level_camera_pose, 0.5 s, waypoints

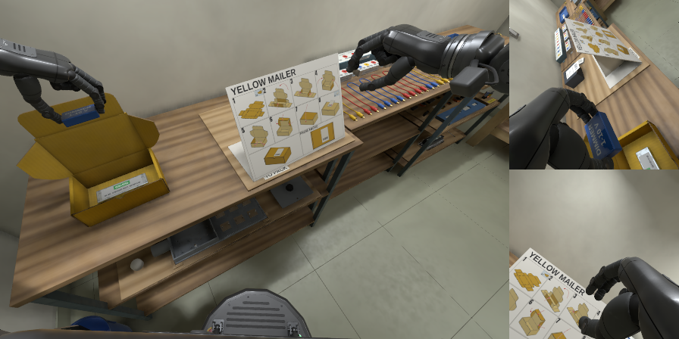R 218 218 421, -36 82 46, -50 -58 64, 30, tips 15 25 125, 24 69 125, 6 70 125, -10 40 66, -21 39 59. L -353 259 356, -5 99 9, -84 1 -54, 55, tips 16 -11 124, 24 -82 125, 6 -81 126, -10 -43 56, -22 -42 51. Base. Head 2 50. Camera 1404, 0 78 62, 100 0 0
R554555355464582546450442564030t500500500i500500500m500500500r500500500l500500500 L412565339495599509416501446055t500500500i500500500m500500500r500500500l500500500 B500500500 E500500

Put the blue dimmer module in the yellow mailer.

R555556357464582545450442565030i500499501r500501500l501500500 L413565341494599508416500446041t500488499i500506500m500508499r500501500l501502502 B498500502
